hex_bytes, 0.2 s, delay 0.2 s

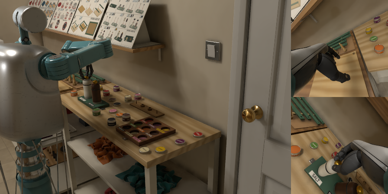R -386 500 1798, 0 100 0, 68 -1 74, 16, tips 16 27 124, 24 54 125, 6 62 126. L -676 482 1961, 8 100 -5, -54 0 -84, 43, tips 15 -7 125, 15 -86 125, 6 -44 74. Base. Camera 656, -1 34 94, 100 4 0

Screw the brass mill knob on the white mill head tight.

8017F87E78177FE62AB9D7FF7CF7FF8068547F88008517F78008008008008008008C9800800800800800800800800800800800800
